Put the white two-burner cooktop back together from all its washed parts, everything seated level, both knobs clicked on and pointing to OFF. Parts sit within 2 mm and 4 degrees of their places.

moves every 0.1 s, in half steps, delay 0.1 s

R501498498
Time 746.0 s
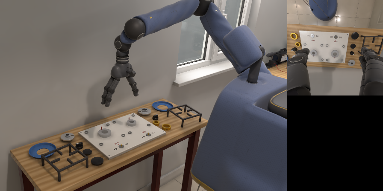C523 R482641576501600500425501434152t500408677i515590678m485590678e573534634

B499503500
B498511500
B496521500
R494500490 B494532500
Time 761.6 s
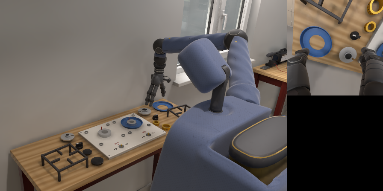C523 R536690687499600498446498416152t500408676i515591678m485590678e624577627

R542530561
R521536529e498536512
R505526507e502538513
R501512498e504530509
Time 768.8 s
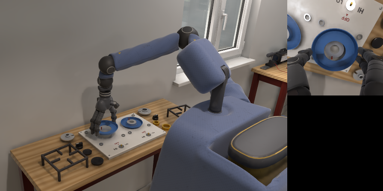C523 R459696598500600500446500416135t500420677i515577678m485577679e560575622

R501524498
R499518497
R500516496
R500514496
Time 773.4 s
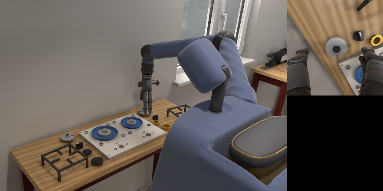C523 R514698674500600500521500402152t500409677i515589678m485589678e610579630

R500532496t500509499i500489499m500489499
R499530497t500507500i500489500m500489500
R499524497t500506500i500488500m500489500
R500512496t500506500i500489500m500489500
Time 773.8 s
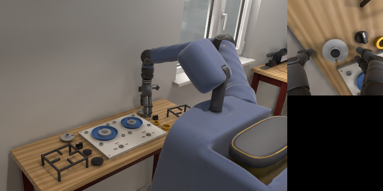C523 R514706674500600500521500402124t500424677i515571678m485571678e609584632

R500502496t500507500i500495500m500496500
Rt500508500i500496500m500496500
Ri500499500m500500499
Rt500500501i500495500m500495500
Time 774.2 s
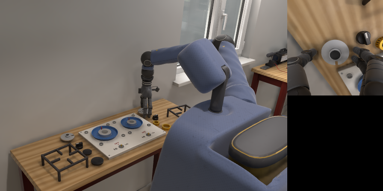C523 R515708674500600500521500402108t500433677i515563678m485564678e609584632

Rt500499500i500498500m500498500
Rt500508499i500490500m500490500
Rt500512499i500488500m500488500
Rt500511499i500488500m500488500
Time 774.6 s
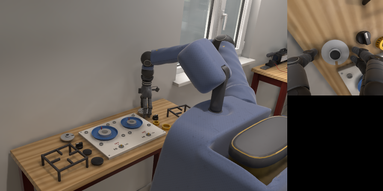C523 R515708674500600500521500402096t500438677i515556678m485557678e609584632

Rt500508500i500488500m500488500
Rt500506500i500499500m500488500
Rt500497500i500499500m500499500
Rt500506500i500494499m500496499
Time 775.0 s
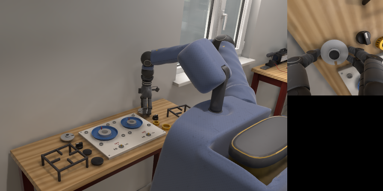C523 R514708674500600500521500402080t500445677i515548678m485546678e609584632

Rt500514499i500488498m500490498
Rt500516499i500487498m500489498
Rt500519498i500484498m500485498
Rt500519498i500484498
R501494498
R501490498
R500478496
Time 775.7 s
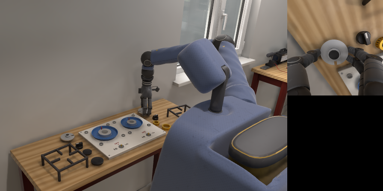C523 R515708674500600500521500402077t500445676i515545678m485545678e610584632

R497458494500502500500
R489436483500510500500e493472492
R473416461500522500500e486464488
R455416435500532500500e479468489
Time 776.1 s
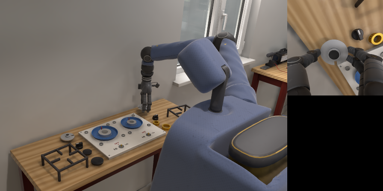C523 R512695670499600500513500401077t500445676i515545678m485545678e610578630

R441438412498540499500e465478493
R429460399498546499500e454490498
R425480394498550499500e445500500
R424492392500554500500e441504500
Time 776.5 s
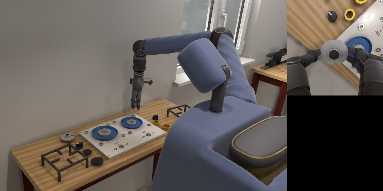C523 R499686653500600500484500401077t500445676i515545678m485545678e604574628

R423496389499554502500e430484490
R423494389497556501500e426476486
R425494390497554501500e425490487
R425498390497552501500e425506492
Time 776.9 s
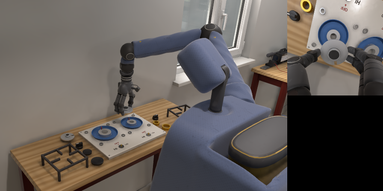C523 R481686627500600501442501419077t500445676i515545678m485545678e585570626

R423502389497550501500e419510491
R425506394499544502500e415488477
R432514402499538502500e418488472
R446520419499528502500e434508483
